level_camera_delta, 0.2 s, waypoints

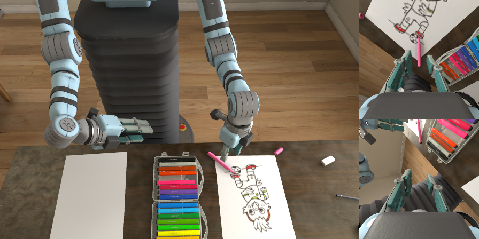R -113 646 434, 67 62 41, -53 78 -33, 36. L 153 720 411, 0 100 0, -70 0 -71, 36. Camera 818, 0 80 60, 100 0 0

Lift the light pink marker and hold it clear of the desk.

R499503500500500500500 L500503500500500500500
